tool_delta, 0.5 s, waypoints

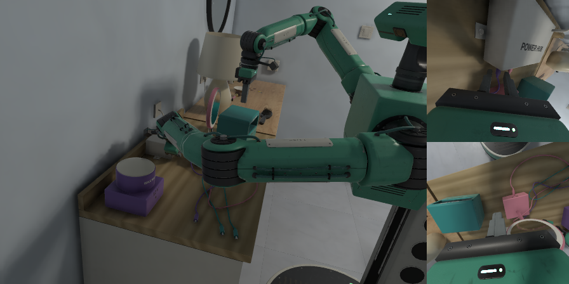R 155 336 1152, 0 100 -1, -31 0 -95, 0. L -67 546 1090, 14 75 65, 18 -66 73, 27. Base. Camera 588, 5 41 91, 99 -12 0

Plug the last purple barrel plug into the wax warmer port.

R500500500500500571500 L449432400528543456500 B500500500
